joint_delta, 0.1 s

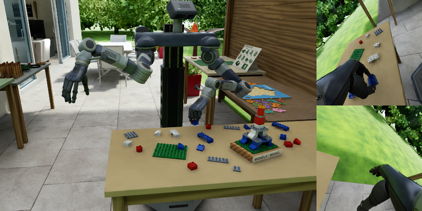R joints 11 85 56 65 -44 -89 -40, 562 -540 298, 0 -1 -100, 91 -41 0, 96, tips 15 -12 123, 21 106 124, 4 106 125, -13 107 122, -28 104 102. L joints 57 47 -97 117 50 -67 -4, 369 49 70, 0 0 -100, -48 88 0, 15, tips 15 -26 124, 15 -67 125, 7 -44 65, -9 -41 57, -21 -40 52. Torso joints 519. Base. Camera 1658 -324 632, -94 12 -33, 12 99 0

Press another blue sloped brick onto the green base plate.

R500500500500500499500500t500500500 L378501587429453491593486t501487497i503513497m500499498r499499499l500500500 B500500500
